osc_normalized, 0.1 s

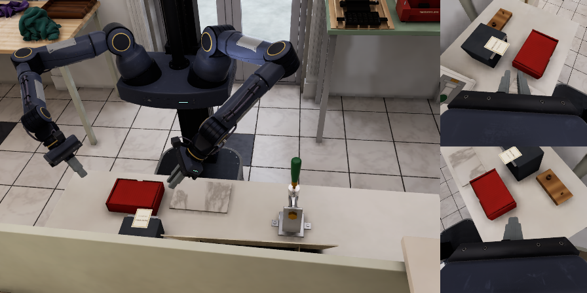R 586 -190 896, 27 56 -79, 90 -43 0, 0. L 592 119 893, 34 -61 -72, -90 -43 -5, 15. Base. Camera 1373 472 1835, -70 -17 -69, -16 98 -7

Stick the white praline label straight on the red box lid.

[0.000, 0.000, 0.000, 0.000, 0.000, 0.000, 1.00, 0.014, -0.038, 0.005, -0.124, -0.166, 0.049, 0.61, 0.000, 0.000, 0.000]
